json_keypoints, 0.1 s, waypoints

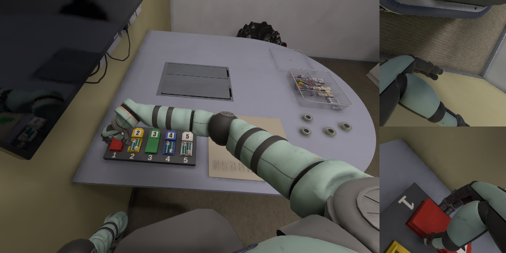R 512 146 788, 0 2 -100, 35 94 2, 40, tips 12 12 104, 17 64 105, 3 65 105. L 109 305 468, -79 60 -5, 8 19 98, 81, tips 13 10 103, 18 -89 104, 3 -90 105. Base. Head -17 46. Camera 151 -23 1326, 54 -21 -81, -29 -96 5
{"right": {"points": [511.8, 144.3, 908.0, 501.6, 118.5, 787.4, 522.7, 174.4, 788.5], "thumb": [11.9, 12.3, 104.5], "index": [16.8, 64.2, 105.1], "middle": [3.4, 65.1, 105.0]}, "left": {"points": [204.4, 232.4, 474.1, 113.2, 314.5, 517.4, 104.8, 295.5, 419.0], "thumb": [12.8, 10.3, 103.3], "index": [17.8, -89.0, 104.3], "middle": [3.5, -89.5, 105.3]}, "base": [0.0, 0.0, 0.000], "head": [-0.300, 0.799]}

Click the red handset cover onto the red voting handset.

{"right": {"points": [511.5, 143.4, 906.3, 503.5, 124.3, 785.7, 520.3, 168.5, 786.9], "thumb": [11.8, 11.2, 104.5], "index": [17.1, 65.2, 105.2], "middle": [3.4, 66.2, 105.0]}, "left": {"points": [204.2, 231.4, 475.3, 113.1, 313.8, 518.2, 104.7, 294.3, 419.9]}, "base": [-0.2, 0.0, 0.000], "head": [-0.296, 0.797]}
